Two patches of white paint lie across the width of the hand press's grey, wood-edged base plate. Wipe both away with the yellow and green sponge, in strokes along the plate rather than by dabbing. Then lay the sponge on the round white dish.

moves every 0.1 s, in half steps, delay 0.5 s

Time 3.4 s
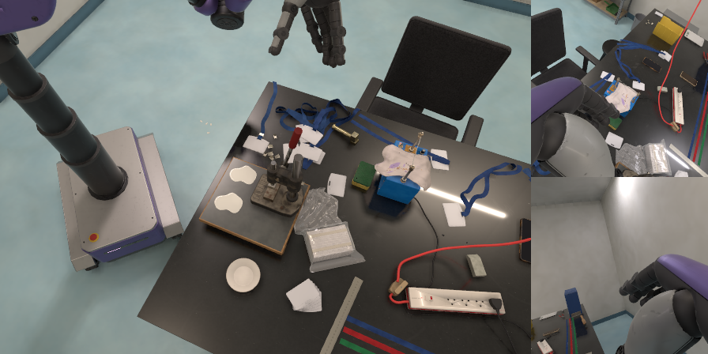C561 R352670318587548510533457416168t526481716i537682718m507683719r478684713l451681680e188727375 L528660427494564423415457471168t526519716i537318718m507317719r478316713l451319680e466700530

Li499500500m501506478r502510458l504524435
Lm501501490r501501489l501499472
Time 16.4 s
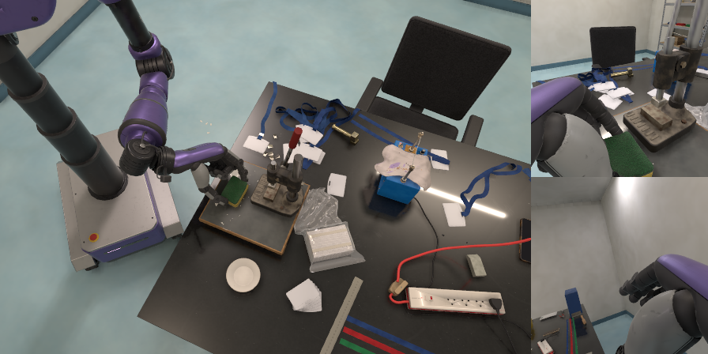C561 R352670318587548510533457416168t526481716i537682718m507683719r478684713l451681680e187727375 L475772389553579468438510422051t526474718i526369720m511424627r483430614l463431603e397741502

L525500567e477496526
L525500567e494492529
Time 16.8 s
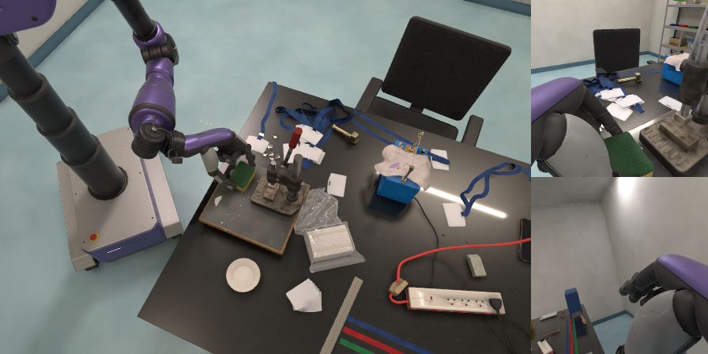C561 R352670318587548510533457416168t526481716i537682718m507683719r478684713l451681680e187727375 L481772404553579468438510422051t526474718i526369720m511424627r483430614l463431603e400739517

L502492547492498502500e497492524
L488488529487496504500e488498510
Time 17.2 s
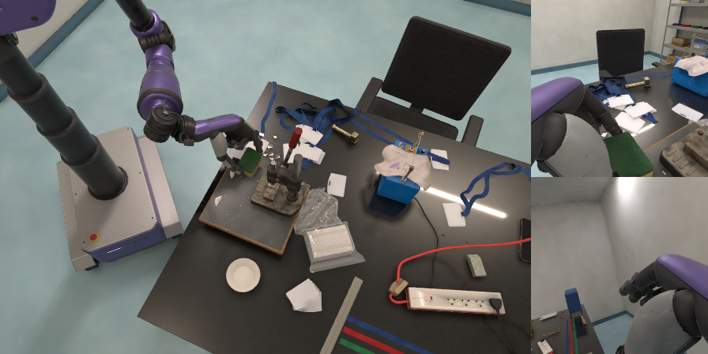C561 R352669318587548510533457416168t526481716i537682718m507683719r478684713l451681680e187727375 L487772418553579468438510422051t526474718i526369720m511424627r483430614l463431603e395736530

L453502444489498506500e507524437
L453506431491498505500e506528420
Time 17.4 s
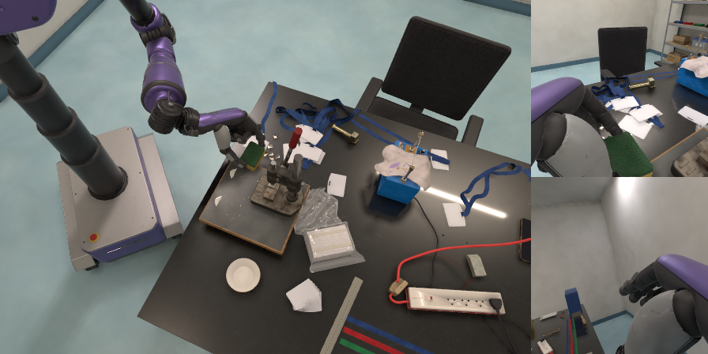C561 R352670318587548510533457416168t526481716i537682718m507683719r478684713l451681680e187727375 L489771424551579466438507422051t526474718i526369720m511424627r483430614l463431603e395733537

L457508432493500504500e496528420
L466510437495502504500e494526422
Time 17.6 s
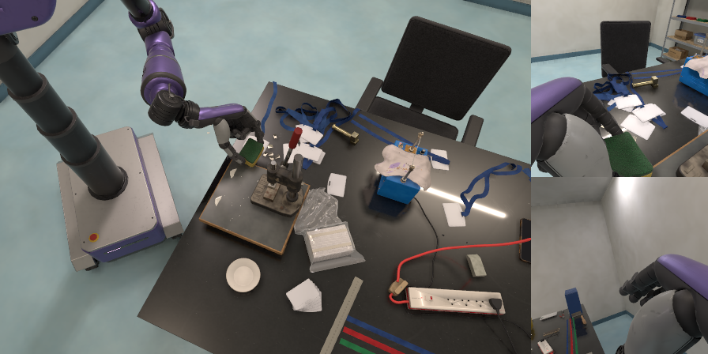C561 R352669318587548510533457416168t526481716i537682718m507683719r478684713l451681680e187727375 L487770426550578461438500421051t526474718i526369720m511424627r483430614l463431603e393732542

L471508442e499524423
L473504439e502520420
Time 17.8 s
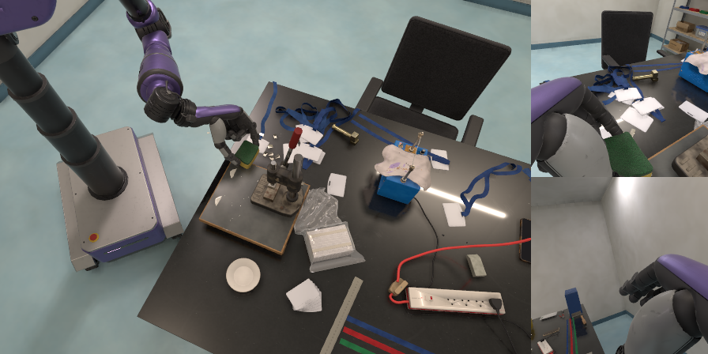C561 R352669318587548510533457416168t526481716i537682718m507683719r478684713l451681680e188727375 L482769422547577457438494422051t526474718i526369720m511424627r483430614l463431603e390732543

L473500435e500518414
L471498434e500516412
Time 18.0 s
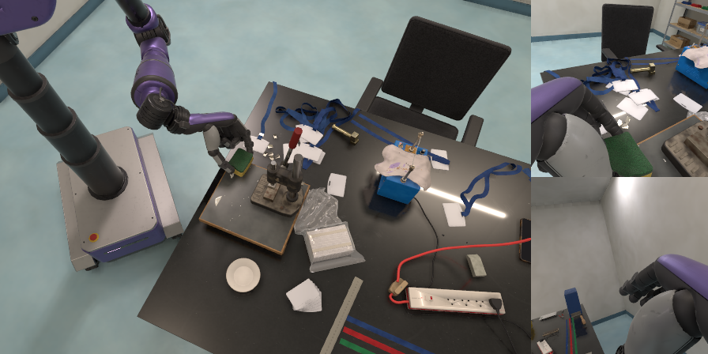C561 R352670318587548510533457416168t526481716i537682718m507683719r478684713l451681680e188727375 L477770414547576455439491421051t526474718i526369720m511424627r483430614l463431603e390734537

L469498434e498514415
L471500436497502503500e496512415
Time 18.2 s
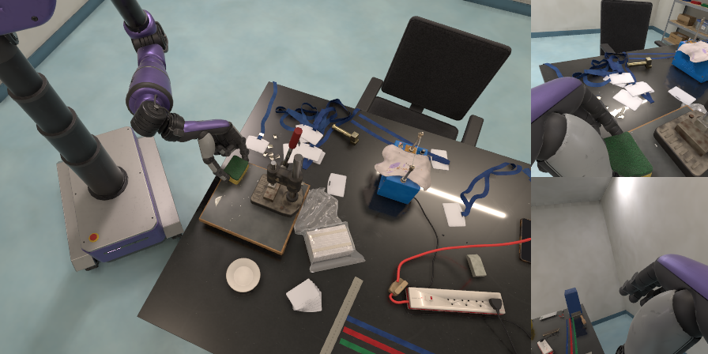C561 R352670318587548510533457416168t526481716i537682718m507683719r478684713l451681680e188727375 L474771407546576454439489421051t526474718i526369720m511424627r483430614l463431603e388736530

L471500436e497510417
L471498436e497506417
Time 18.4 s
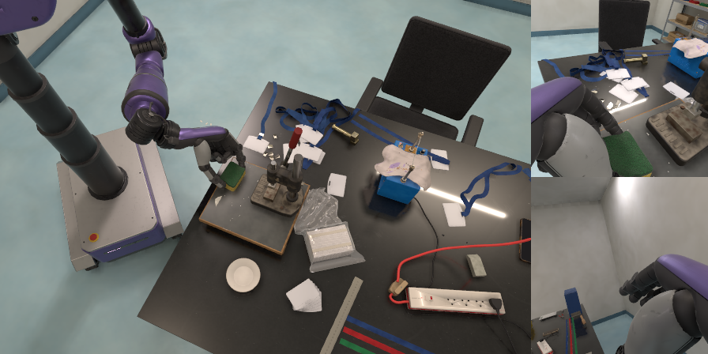C561 R352669318587548510533457416168t526481716i537682718m507683719r478684713l451681680e188727375 L471772400546576454439490421051t526474718i526369720m511424627r483430614l463431603e388738524

L471498434e495502418
L471500436e495500418
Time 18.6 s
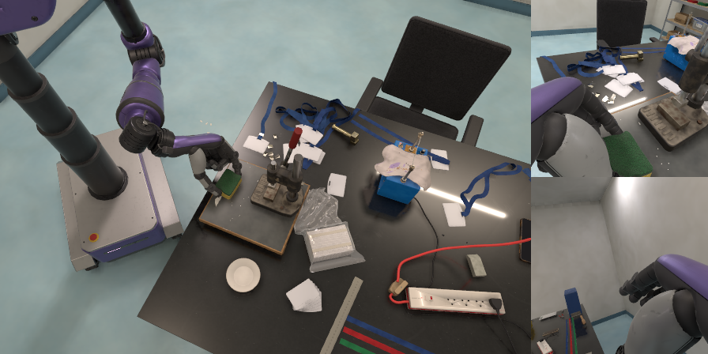C561 R352670318587548510533457416168t526481716i537682718m507683719r478684713l451681680e188727375 L468772393546576454439490421051t526474718i526369720m511424627r483430614l463431603e387740516

L471500436e495500418
L473498439e496498422
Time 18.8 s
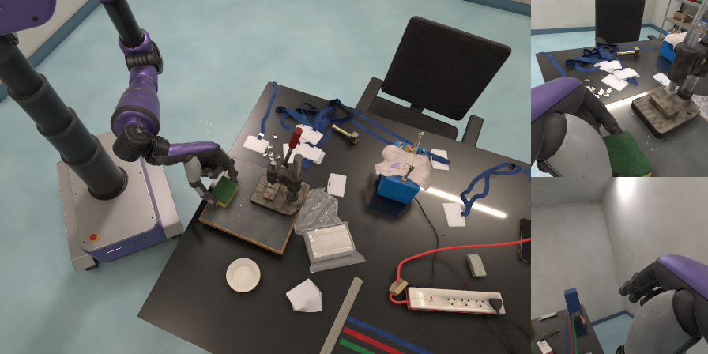C561 R352670318587548510533457416168t526481716i537682718m507683719r478684713l451681680e188727375 L465772385546576454439489421051t526474718i526369720m511424627r483430614l463431603e385741509

L474494443498504501500
L474478456502504499500
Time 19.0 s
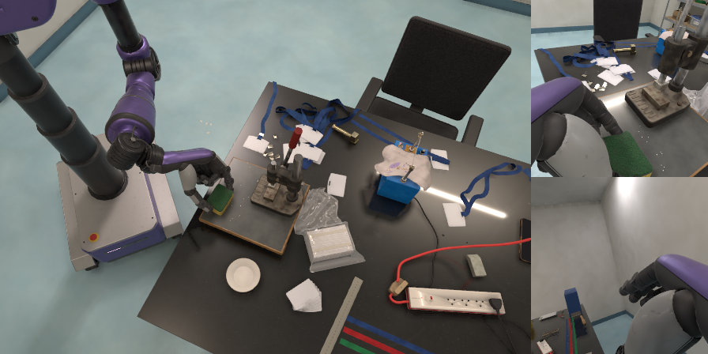C561 R352669318587548510533457416168t526481716i537682718m507683719r478684713l451681680e188727375 L461772378546576454439489421051t526474718i526369720m511424627r483430614l463431603e384742501

L470464472508502498500
L455458491511502494500e507492443
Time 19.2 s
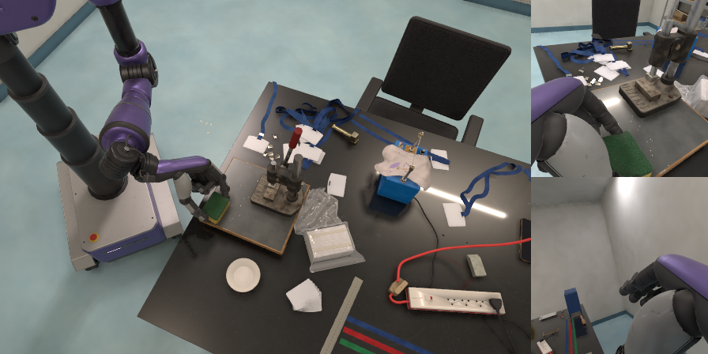C561 R352670318587548510533457416168t526481716i537682718m507683719r478684713l451681680e188727375 L458772370546576454439489421051t526474718i526369720m511424627r483430614l463431603e383742494

L435462508511502494500e508494460
L421476529e500498485
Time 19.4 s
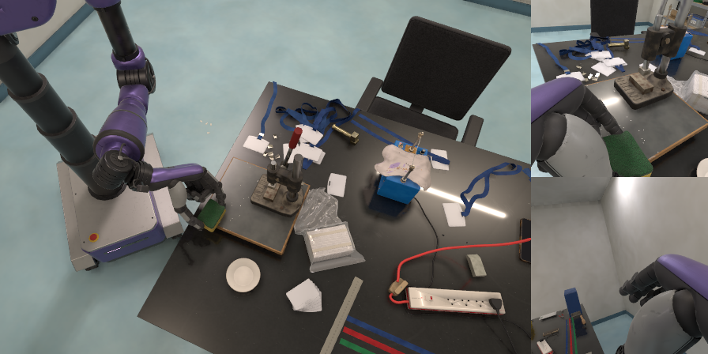C561 R352670318587548510533457416168t526481716i537682718m507683719r478684713l451681680e188727375 L455772363546576454439489421051t526474718i526369720m511424627r483430614l463431603e382742487

L413490542502502499500e471500507
L425498541e449500512
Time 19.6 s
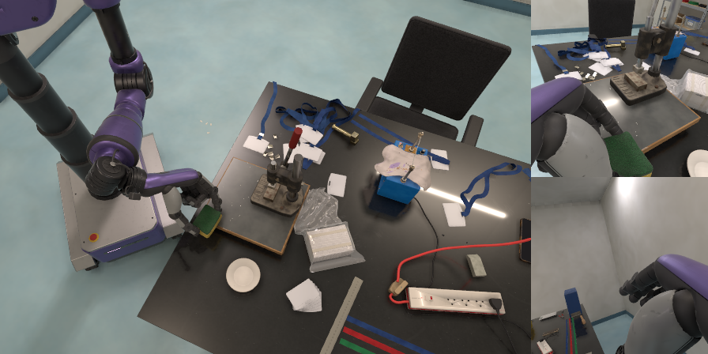C561 R352670318587548510533457416168t526481716i537682718m507683719r478684713l451681680e188727375 L452769358546576455439491421051t526474718i526369720m511424627r483430614l463431603e381741481

L444500528e453498502
L471502515e474496489
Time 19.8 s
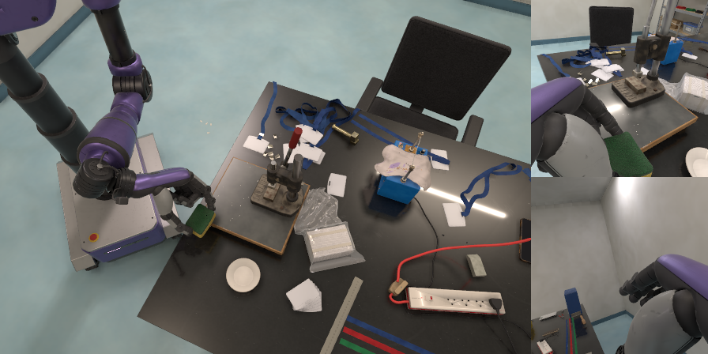C561 R352670318587548510533457416168t526481716i537682718m507683719r478684713l451681680e188727375 L447765358548578459438497421051t526474718i526369720m511424627r483430614l463431603e381741477

L492502509500498500500e491496480
hold
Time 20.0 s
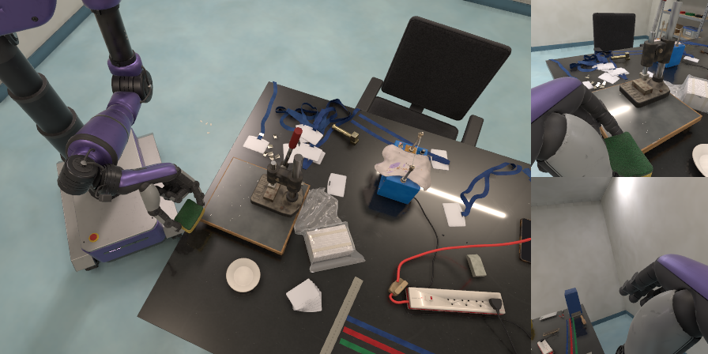C561 R352670318587548510533457416168t526481716i537682718m507683719r478684713l451681680e188727375 L437762362549578461438499421051t526474718i526369720m511424627r483430614l463431603e380741477

hold
L518498490500506500500e535500477
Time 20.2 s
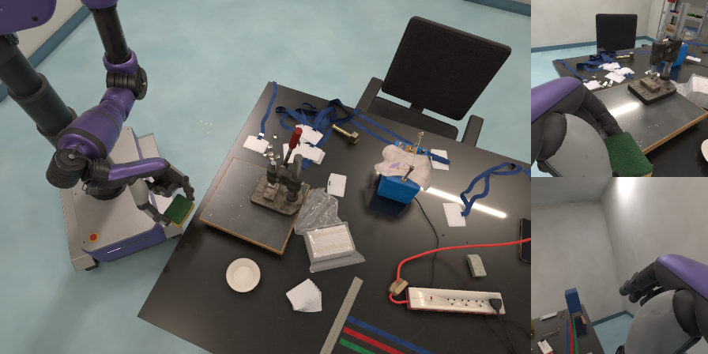C561 R352669318587548510533457416168t526481716i537682718m507683719r478684713l451681680e188727375 L429762365548578460438499422051t526474718i526369720m511424627r483430614l463431603e375741481

R499498503 L540498479500514500500e559500481
L565500467501524502500e572500490
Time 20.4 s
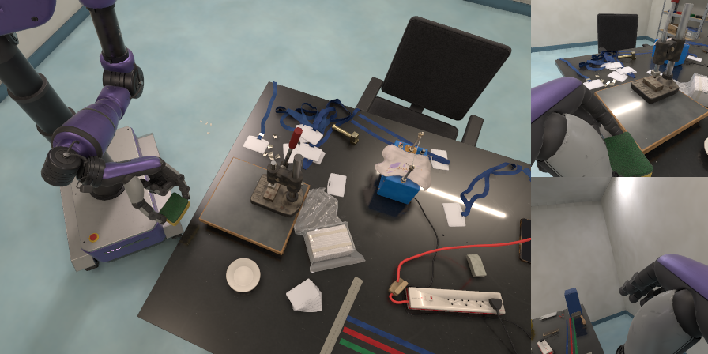C561 R352669318587548510533457416168t526481716i537682718m507683719r478684713l451681680e188727375 L427762366549578460438499422051t526474718i526369720m511424627r483430614l463431603e371741483

L579498458500530500500e581498498
L586496454500532500500e589496501
